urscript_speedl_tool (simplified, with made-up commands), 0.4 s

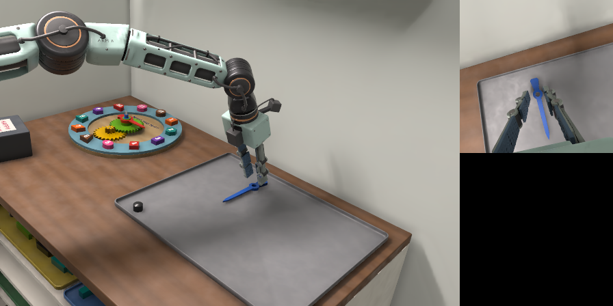R 108 588 1027, 24 94 24, 72 0 -70, 35. Base. Camera 639, 4 46 89, 100 -8 0

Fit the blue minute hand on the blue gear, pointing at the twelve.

speedl(in_tool([-0.005, 0.001, 0.014, 0.00, 0.00, 0.00]), a=5)
rq_move(191)
set_base([0.000, 0.000, 0.000])
